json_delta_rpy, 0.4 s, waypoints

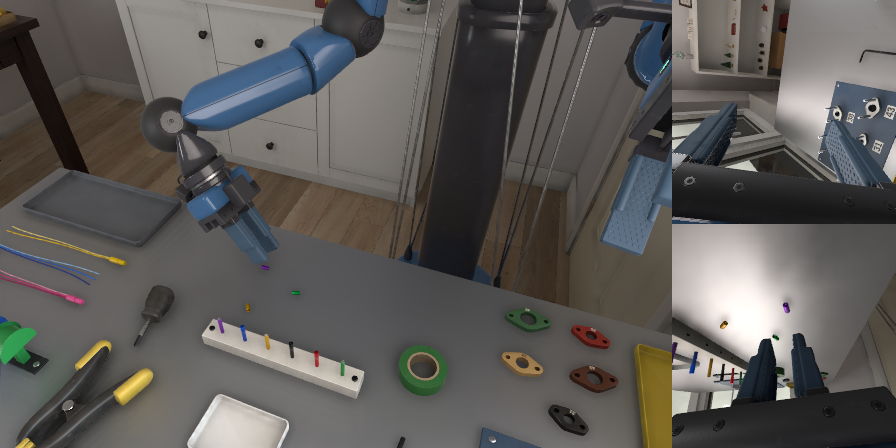R 382 -334 52, 19 60 -78, -97 22 -7, 20. L 584 32 358, 77 -28 -58, -56 14 -81, 94. Camera 854 -123 557, -73 -15 -67, -21 98 0

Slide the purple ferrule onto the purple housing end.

{"right": {"position": {"x": -7.4, "y": -7.8, "z": -9.4}, "rotation": {"roll": 6.7, "pitch": 2.6, "yaw": -3.9}}, "left": {"position": {"x": 0.2, "y": 0.0, "z": -0.1}}}
